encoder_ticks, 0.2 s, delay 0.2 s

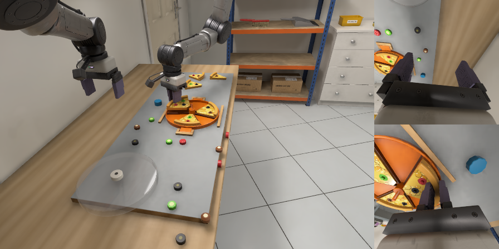R joints 11 17 -70 103 16 -91 8, 240 -12 64, 0 0 -100, 88 -47 0, 15. L joints 64 52 -103 118 58 -69 -18, 375 230 198, 0 0 -100, 100 -3 0, 94. Torso joints 581. Base. Camera -70 800 495, 26 -80 -54, -96 -27 -6
2176,2242,1253,3223,2236,1011,2143,15,2775,2639,877,3391,2709,1258,1847,94,581,0,0,2048

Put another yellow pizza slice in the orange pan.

2171,2236,1250,3184,2229,1046,2136,7,2775,2639,877,3391,2709,1258,1847,94,581,0,0,2048
